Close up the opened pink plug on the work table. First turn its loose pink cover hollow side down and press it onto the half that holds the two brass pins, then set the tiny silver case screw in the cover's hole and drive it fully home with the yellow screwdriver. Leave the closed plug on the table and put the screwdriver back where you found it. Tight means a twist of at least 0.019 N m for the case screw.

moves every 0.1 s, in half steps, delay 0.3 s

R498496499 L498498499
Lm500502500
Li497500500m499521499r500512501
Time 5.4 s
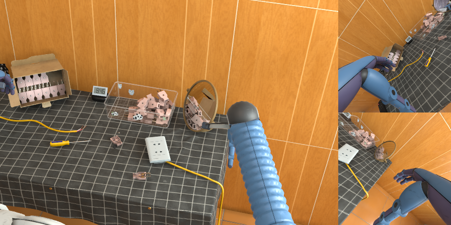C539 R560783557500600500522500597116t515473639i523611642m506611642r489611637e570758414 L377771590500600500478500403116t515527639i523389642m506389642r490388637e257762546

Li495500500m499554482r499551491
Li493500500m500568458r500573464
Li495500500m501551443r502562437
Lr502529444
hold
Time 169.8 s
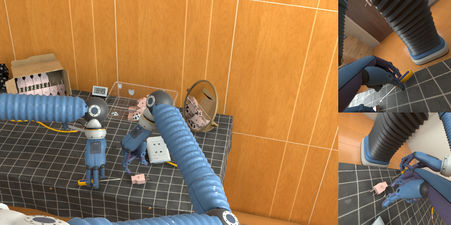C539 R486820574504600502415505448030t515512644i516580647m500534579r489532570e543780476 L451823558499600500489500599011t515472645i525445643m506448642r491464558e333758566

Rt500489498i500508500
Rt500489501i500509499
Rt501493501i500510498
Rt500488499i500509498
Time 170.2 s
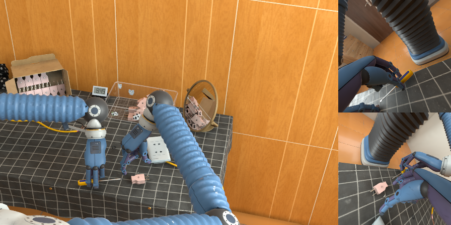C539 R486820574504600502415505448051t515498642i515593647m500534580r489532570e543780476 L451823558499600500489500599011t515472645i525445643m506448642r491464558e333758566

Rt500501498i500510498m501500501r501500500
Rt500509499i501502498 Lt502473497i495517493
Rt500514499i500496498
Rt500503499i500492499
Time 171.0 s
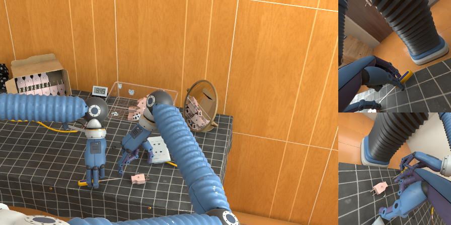C539 R486820574504600502415505448056t515497642i515602643m501534580r490532571e543780476 L451823559499600500489500599010t514472645i523445643m506448642r491464558e333758566

Ri500489500
Rt500505499i500489500
Rt500505501i500490500
Rt500507501i500490500r501500500
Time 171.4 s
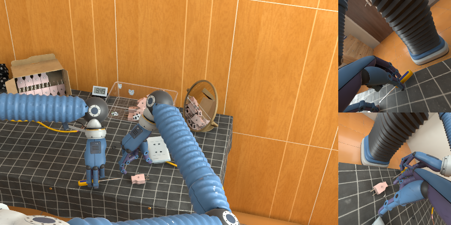C539 R486820574504600502415505448049t515498643i515590643m501534580r490532571e543780476 L451823558499600500489500599010t514472645i523445643m506448642r491464558e333758566

Rt500509501i500489500
Rt500511501i500489500
Rt500511501i500489500
Rt500511500i500488499
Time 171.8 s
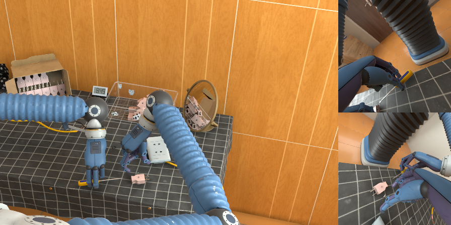C539 R486820574504600502415505448036t515505644i515577642m501534580r491532571e543780476 L451823558499600500489500599010t514472645i523445643m506448642r491464558e333758566

Rt500511500i500488500
Rt500504500i500493500
Rt500504500i500493499
Rt500503500i500493497m500502501
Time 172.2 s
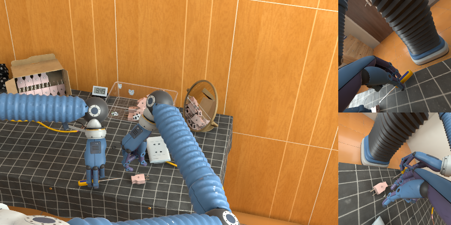C539 R486820574504600502415505448017t515518645i515567643m501533579r491532570e543780476 L451823558499600500489500599010t514472645i523445643m506448642r491464558e333758566

Rt500515500i500483494m500502499r500500498
Rt499501500i499495500m500502502r500499500
Rt499499500i499497501r500500501
Rt500497499i499500500
Rt501512500i501487495m500502500r500501498
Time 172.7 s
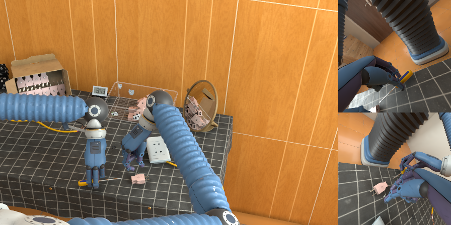C539 R486820574504600502415505448001t515530645i516560641m501533577r491532569e543780476 L451823558499600500489500599010t514472645i523445643m506448642r491464558e333758566

Rt500499500i500496499m500502502r500500501
Rt500499500i500497499r500499501
Rt499492500i499498501m499501502
Rm499501502
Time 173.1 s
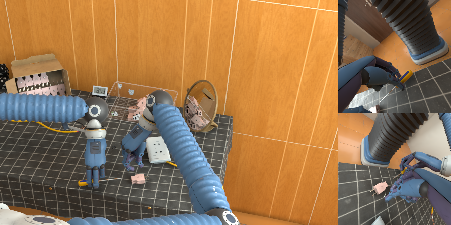C539 R486820574504600502415505448000t516532645i516561641m501533577r491532569e543780476 L451823558499600500489500599010t514472645i523445643m506448642r491464558e333758566

Ri499495500
hold
Rm500501501
hold
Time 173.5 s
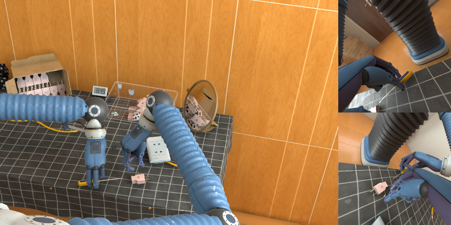C539 R486820574504600502415505448007t515525645i516563643m501532578r491531570e543780476 L451823558499600500489500599010t514472645i523445643m506448642r491464558e333758566

Rm500502502
Rm500502502
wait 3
Rm500501501r499500500
Rm500502502
Rm500501502
hold
hold
R498506499499500502500
R500518500
R500524500498500504500
R500520500
R498514499499500502500r501500500
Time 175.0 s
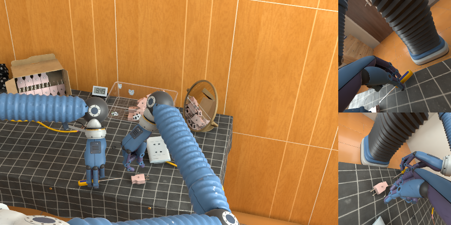C539 R486822574503600502415504448007t515525645i516563643m501531578r490531570e542781476 L451823558499600500489500599010t514472645i523445643m506448642r491464558e333758566

R498508499
hold
Rr501500500
Lt502474497i498516493m500509496
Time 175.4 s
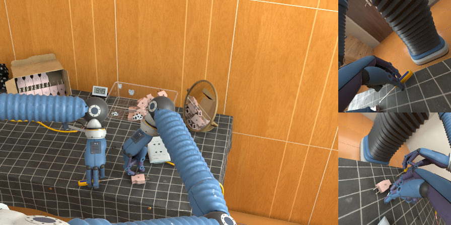C539 R486826575501600501415502448007t515525645i516563643m501531578r490531570e542783475 L451823558499600500489500599010t514472645i523445643m506448642r491464558e333758566

hold
hold
hold
Lm500510495
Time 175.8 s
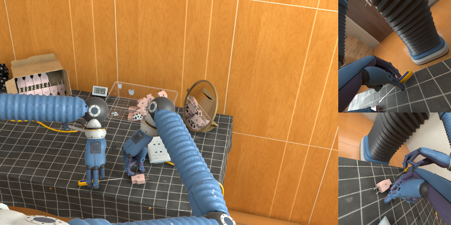C539 R486827575501600501415502448007t515525645i516563643m501531578r491531570e541783475 L451823559499600500489500599010t514472645i524445643m506448643r491464558e333758566

hold
hold
R496496498
R496498498
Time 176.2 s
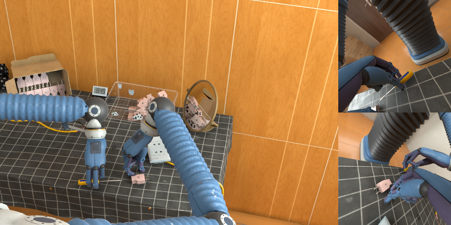C539 R486827575501600501415502448007t515525645i516563643m501531578r491531570e541783475 L451823559499600500489500599010t513472645i524445643m506447643r491464558e333758566

hold
Lt504474497m499511494
Rt500505500i500492497m502503502
Rt501514499i501484494m503502499r500501497
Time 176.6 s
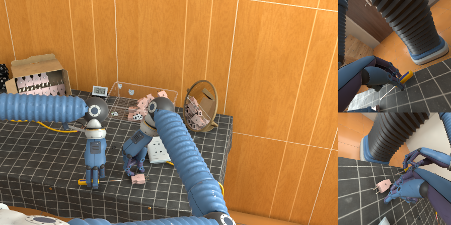C539 R486827575501600501415502448007t515525645i516563643m501531578r491531570e541783475 L451823558499600500489500599010t513472645i525445643m507447643r491464558e333758566

Rt501522498i502477491m503501497r500500496
Rt501519498m502500496r500500496
Rt499488500i499507504m501501504r500500503
Rt499488500i498509504m500501504r500500504
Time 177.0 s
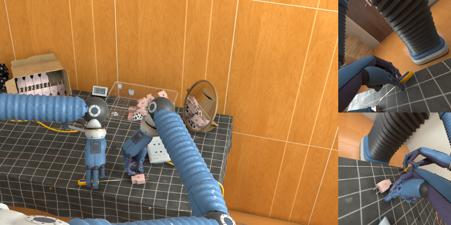C539 R486827575501600501415502448000t516532645i516555640m504532576r491532569e541783475 L451823558499600500489500599010t514472645i525445643m507447643r491464558e333758566

Rm501501505
R498496499t498493500m501501502
Rt499497500m501501502
hold
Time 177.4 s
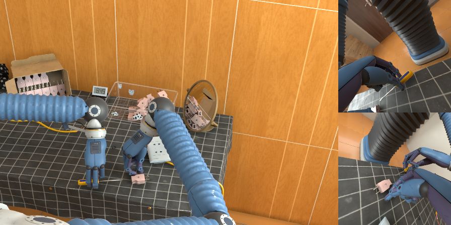C539 R486827575501600501415502448001t516528644i516556642m505533578r491532570e541783475 L451823558499600500489500599010t514472645i525445643m507447643r491464558e333758566

Rt499504499i500497500m500502502
R498496499t499505499i500495500 Lt505474497
Rt499505499
Rt498505499i500494500m500501502
Rt498505499i500494500
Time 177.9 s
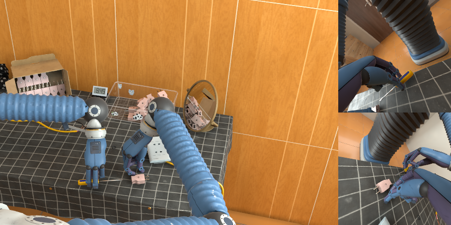C539 R486827575501600501415502448003t516527644i515558642m506533579r491531570e541783475 L451823558499600500489500599010t514472645i525445643m507447643r491464558e333758566

Rt498505499i500494500
Rt499501500i500498499
Rt499503500i501495497m501500499r500500498
Rm501500496r500500496
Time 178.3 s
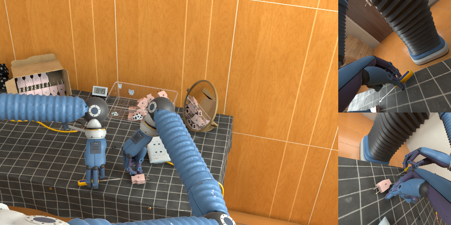C539 R486827575501600501415502448000t516535644i515553643m506534579r491531570e541783475 L451823558499600500489500599011t515472645i525445643m507448643r491464558e333758566

Rt499506499i500495498
Rm500500496r500501497
hold
Rt498504500i501494498m500500496r500501498
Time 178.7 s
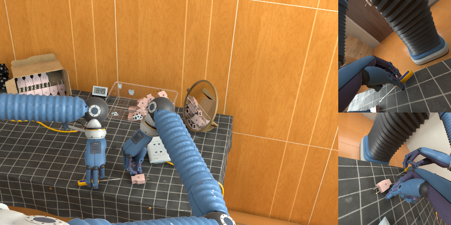C539 R486827575501600501415502448000t517535644i515552642m506535578r491532568e541783475 L451823559499600500489500599011t515472645i525445643m507448643r491464558e333758566

hold
hold
hold
R497496501
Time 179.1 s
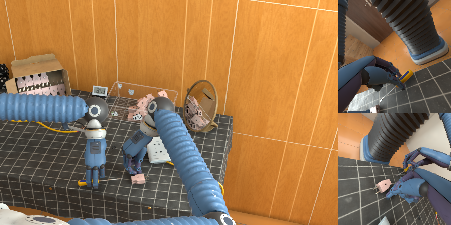C539 R486827575501600501415502448000t517537643i515552643m506535577r491533565e541783475 L451823558499600500489500599011t515472645i525445643m507448643r491464558e333758566

hold
hold
hold
hold
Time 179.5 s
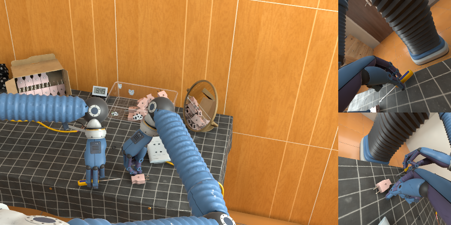C539 R486827575501600501415502448000t516536644i515552643m506535576r491533564e541783475 L451823558499600500489500599011t515472645i525445643m507448643r491464558e333758566

R499492497
R499488497
R498482499
R496478498
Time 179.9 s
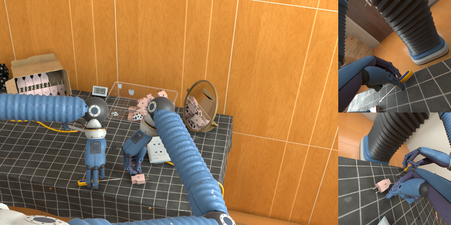C539 R486827575501600501415502448000t516536644i515552643m506535576r491533564e541783476 L451823558499600500489500599011t515472645i525445643m507448643r491464558e333758566

R496474498
R498472499
R498474499
R498482499
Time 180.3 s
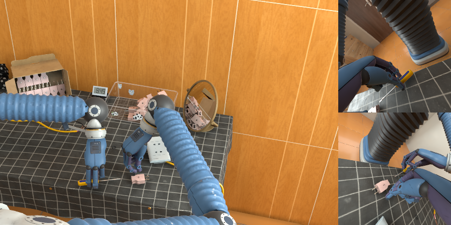C539 R486824575501600501415502448000t516536644i515552643m506535576r491533564e541782476 L451823559499600500489500599011t515472645i525445643m507448643r491464558e333758566

hold
hold
hold
hold
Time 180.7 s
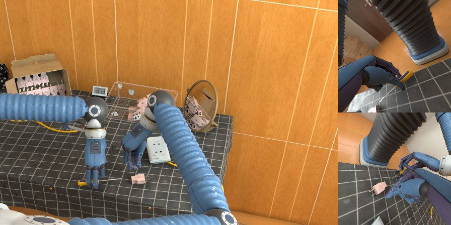C539 R486820575501600501415502448000t516536644i515552643m506535576r491533564e542781476 L451823559499600500489500599011t515472645i525445643m507448643r491464558e333758566

R501496494504484502500e505488504 L501496498
R502496490508470506500e514470507 L504496500
R505494489510464507500e517464506 L506496501
R506494487507462508500e516460508 L506496501503500499500
R504496486507462508500e510470507 L504498500
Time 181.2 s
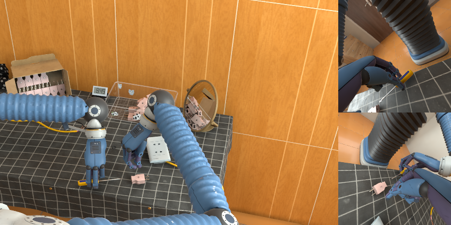C539 R486820574501600502417502444000t516536644i515552643m506535576r491533564e542780476 L451823558499600500489500599011t515472645i525445643m507448643r491464558e333758566

R503496488508462506500e510472507 L504498500
R503496488508462506500e510468507 L504498500
R505496489507462508500e512462508 L506496501
R504494491507464512500e510464507 L506494501
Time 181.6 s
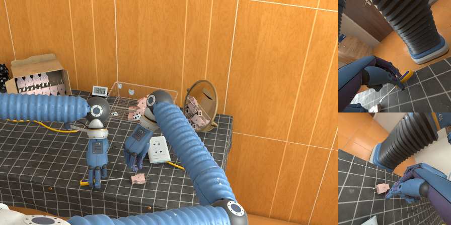C539 R487820573494600508435502424000t516536644i515552643m506535576r491533564e547772477 L453823559500600501489499599011t515472645i525445643m507448643r491464558e334757566

R506498492506466516500e506480507 L507496499
R505498494503466517500e505478509 L504496500
R506500496502466519500e501480512 L504496500
R506496496502468519500 L506496501
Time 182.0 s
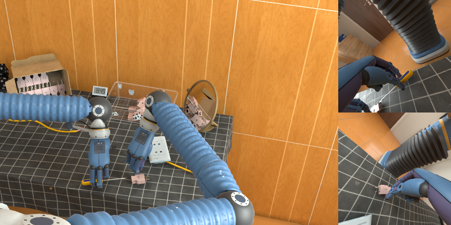C539 R487820571485598511458504409000t516536644i515552643m506535576r491533564e550764477 L454823559500600501489499599011t515472645i525445643m507448643r491464558e336757566

R504498495502468519500 L507496499
R504502495501466521500e492500512 L505498498
R504500495501466521500e496482518 L504496500
R505498498502466519500 L505496503
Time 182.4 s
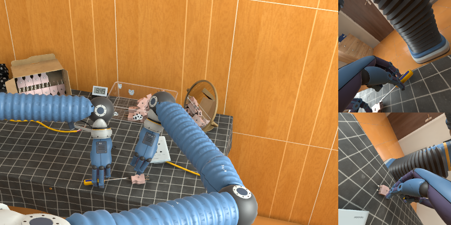C539 R488820570469595508481502402000t516536644i515552643m506535576r491533564e551760478 L456823559500600501489499599011t515472645i525445643m507448643r491464558e338758566

R504498497503468517500 L504496500t502473497i496517492
R501500498501480512500 L503496499
hold
hold
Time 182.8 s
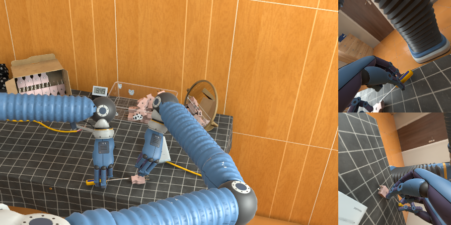C539 R489821569455589499506502400000t516536644i515552643m506535576r491533564e550758480 L457824560500600501489499599011t515472645i525445643m507448643r491464558e339758565

hold
R499496497
hold
hold
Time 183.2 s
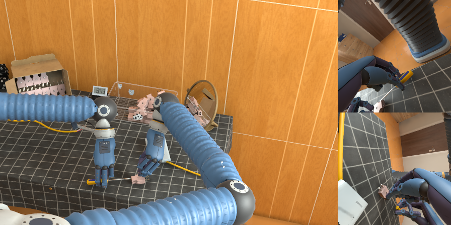C539 R489821568450586496514503401000t516536644i515552643m506535576r491533564e550759481 L458824560500600501489499599010t514472644i524445643m507448643r491464558e340758565

hold
R495496497509496491500e501492503
R490496498515494483500 Lt504473497m499511494
R488494497518492480500
R488496497518492480500e504476506
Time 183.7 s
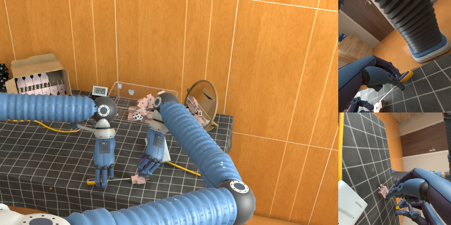C539 R489821568451587496514504401000t516536644i515552643m506535576r491533564e550759481 L458824560500600501489499599010t514472644i524445643m507448643r491464558e340758565

R488498497516492479500e505462509
R490496498516492481500e502470510
R493496497510496489500
hold
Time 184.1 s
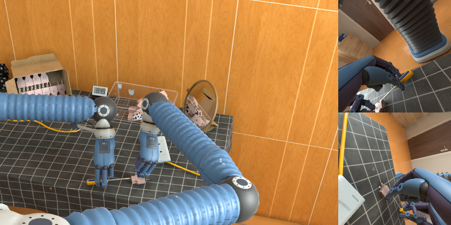C539 R487822568464593505521514403000t516536644i515552643m506535576r491533564e551755480 L458824560500600501489499599010t515472644i524445643m507448642r491464558e340758565

hold
hold
hold
R500496500499498497500
R501498498
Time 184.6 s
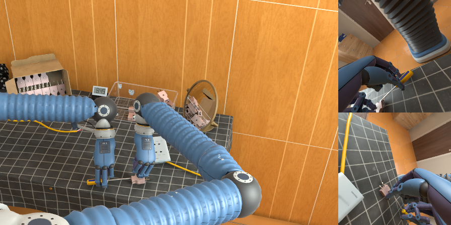C539 R487822568470595510525518405000t516536644i515552643m506535576r491533564e552750481 L458824560500600501489499599010t515472644i524445643m507448642r491464558e340758565

hold
R501500498
hold
R498500499
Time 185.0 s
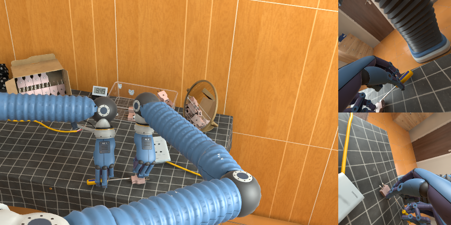C539 R487822568471595509526517405000t516536644i515552643m506535576r491533564e552750481 L458824560500600501489499599010t515472644i524445643m507448642r491464558e340758565

hold
hold
hold
hold
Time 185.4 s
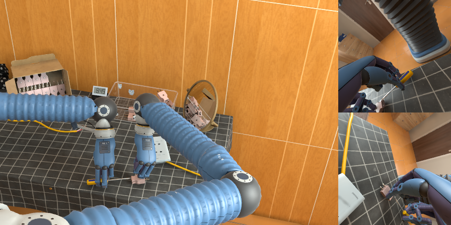C539 R487822568471595509526517405000t516536644i515552643m506535576r491533564e552751481 L458824560500600501489499599010t515472644i524445643m507448642r491464558e340758565

hold
hold
hold
hold
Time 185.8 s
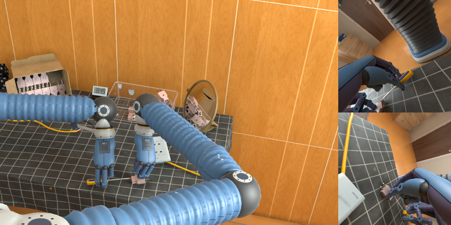C539 R487823568471595509526517405000t516536644i515552643m506535576r491533564e552751481 L458824560500600501489499599010t515472644i524445643m507448642r491464558e340758565

hold
hold
hold
hold
R498498499
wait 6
Rt499502500i500497499m500500498
Rt500501500i500501500m500500499
Rt500499500m500500499 Lt505473497
Ri500501500m500500499
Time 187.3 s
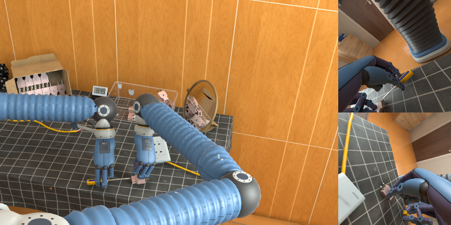C539 R487823568471595509526517405000t516536644i515552643m506535576r491533564e552751481 L458824560500600501489499599010t515472644i524445643m507448642r491464558e340758565

Rt499498500i500501500m500500499
Rt499498500i500502500
Rt499494501i500506500
Rt499493501i500505500m500500501r500499503
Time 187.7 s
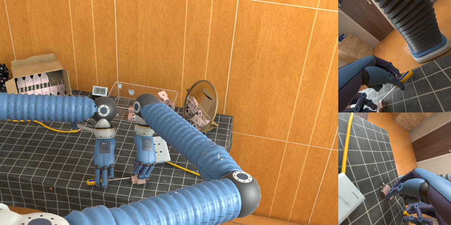C539 R487823568471595509526517405000t517535644i515553643m506535577r491533564e552751481 L458824560500600501489499599011t516472644i524445643m507448642r491464558e340758565

Rt498494501m500500502r500499504
R499498497m500500503r500499505
Rt498497500i499501500
hold
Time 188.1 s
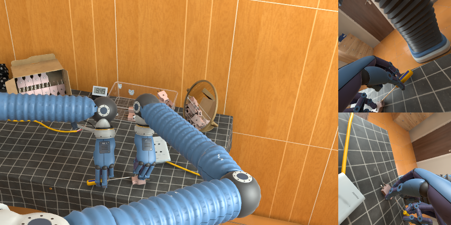C539 R487823568471595509526517405000t517532644i515557642m506534577r491532565e552751481 L458824560500600501489499599011t516472644i524445643m507448642r491464558e340758565

Ri499501500
R498496499r500500501 Lt503473497
Rt499498499m500501501
hold
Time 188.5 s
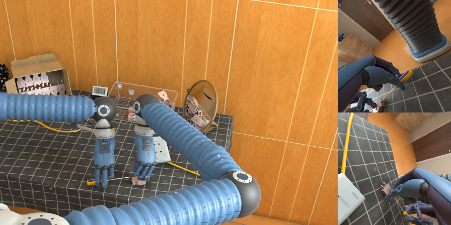C539 R487823568471595509526517405001t516529645i515557642m506533580r491531570e552751481 L458824560500600501489499599011t516472644i524445643m507448642r491464558e340758565

R498494499i500501500
Rm500501501
hold
Ri500498500
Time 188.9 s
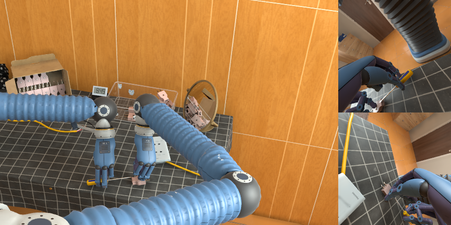C539 R487823568471595509526517405001t517529644i515557642m506533580r491531571e552751481 L458824560500600501489499599011t516472644i524445643m507448642r491464558e340758565

Rm500501501
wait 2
R498494499
R498492499
R498488499
R498484499
R498482499
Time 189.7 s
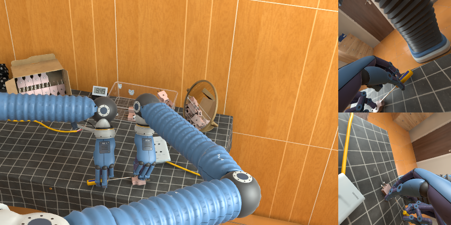C539 R487822568471595509526517405001t517530644i515557642m506534580r491531571e552751481 L458824560500600501489499599011t516472644i524445643m507448642r491464558e340758565

R498480499
R498480499 Lt502473497
R498482499
R499488497
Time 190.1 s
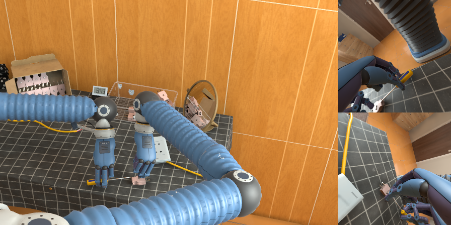C539 R487820568471595509526517405001t517530644i515557642m506534580r491531571e552750481 L458824560500600501489499599011t516472644i524445643m507448642r491464558e340758565

Rm500501502
hold
hold
hold
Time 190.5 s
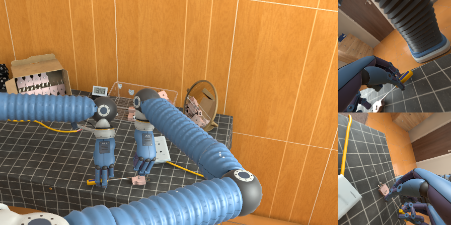C539 R488818568471595509526517405001t517530644i515557642m506534580r491531571e553749481 L458824560500600501489499599010t515472644i524445643m507448642r491464558e340758565

R498494499491514500500t499494499i500502500
R501490498484526501500t499491499i500505500
R503490499480532500500t499487499i500508500
R501492498479532501500t498485499i499510500e490506513
R501492498479532501500t498484499i499510500
R503492499479532501500i500507500
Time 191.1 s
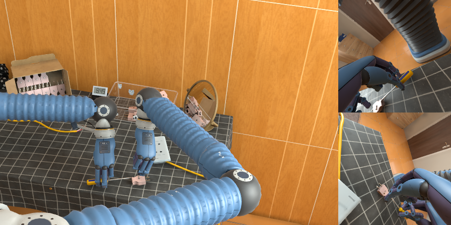C539 R488817568471596506517511402003t517529644i515559642m506534581r491531571e552750482 L458824560500600501489499599010t515472644i524445643m507448642r491464558e340758565

R501492498479532501500
R501492498479532501500
R501494498484534501500
R501496498487534500500e503506495
